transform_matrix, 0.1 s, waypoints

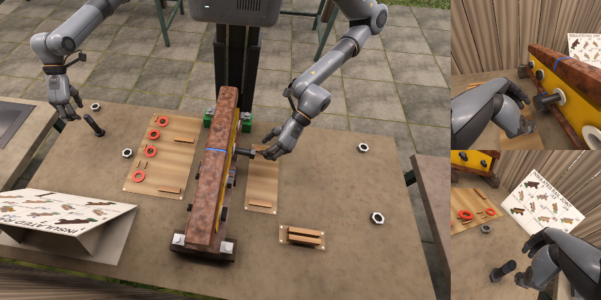R 373 -535 147, 1 0 -100, 98 19 1, 42, tips 17 17 123, 26 76 125, 6 75 124, -13 40 67. L 410 160 122, 0 -61 -79, -100 1 -1, 34, tips 17 -21 124, 26 -72 125, 6 -72 124, -13 -40 67. Base. Camera 840 87 795, -51 -8 -86, -15 99 0
right matrix: -0.193 0.981 0.013 0.373 0.981 0.193 0.000 -0.535 -0.002 0.012 -1.000 0.147; gripper: 0.042; thumb: 0.017 0.017 0.123; index: 0.026 0.076 0.125; middle: 0.006 0.075 0.124; ring: -0.013 0.040 0.067
left matrix: -0.008 -1.000 0.002 0.410 -0.793 0.005 -0.609 0.160 0.609 -0.007 -0.793 0.122; gripper: 0.034; thumb: 0.017 -0.021 0.124; index: 0.026 -0.072 0.125; middle: 0.006 -0.072 0.124; ring: -0.013 -0.040 0.067
base: 0.000 0.000 0.000

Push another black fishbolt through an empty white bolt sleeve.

right matrix: -0.191 0.982 0.008 0.373 0.982 0.191 0.005 -0.535 0.003 0.009 -1.000 0.148; gripper: 0.043
left matrix: -0.008 -1.000 0.003 0.410 -0.795 0.005 -0.607 0.138 0.607 -0.008 -0.795 0.115; gripper: 0.035; thumb: 0.017 -0.021 0.123; index: 0.026 -0.073 0.125; middle: 0.006 -0.073 0.124; ring: -0.013 -0.040 0.066
